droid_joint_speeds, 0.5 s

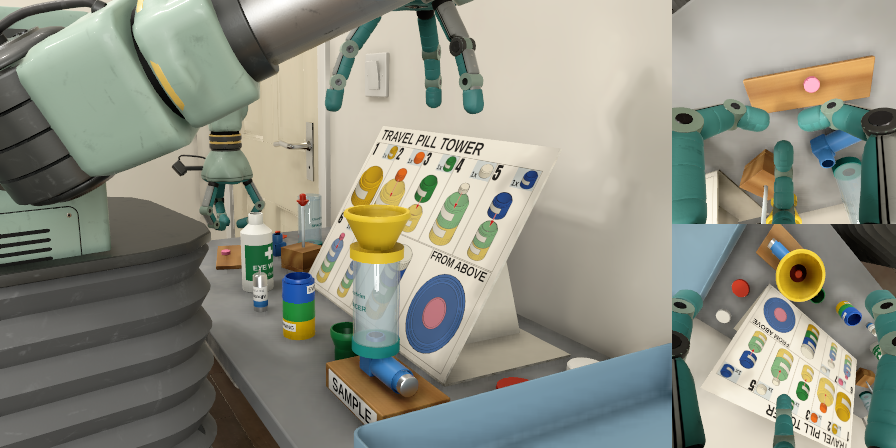R joints 119 42 -82 108 -112 138 110, 401 -200 324, 0 0 -100, 0 100 0, 142, tips 0 -82 147, 71 41 147, -71 41 147. L joints 114 59 -126 104 -107 86 97, 466 371 70, 0 0 -100, 13 99 0, 27, tips 0 22 133, 19 -11 132, -18 -11 132. Torso joints 334. Base. Camera -51 -686 340, 57 79 -22, 81 -59 0

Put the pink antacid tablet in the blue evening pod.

[0.00, 0.00, 0.00, 0.00, 0.00, 0.00, 0.00, 0.00, 0.000, 0.000, 0.000, 0.000, 0.000, 0.000, 0.000, 0.000, 0.000, -0.16, 0.04, 0.06, -0.15, -0.03, -0.06, 0.55, 0.81, 0.000, 0.000, 0.000, 0.000, 0.000, 0.000, 0.000, 0.000, 0.000, 0.000, 0.000, 0.000, 0.000]
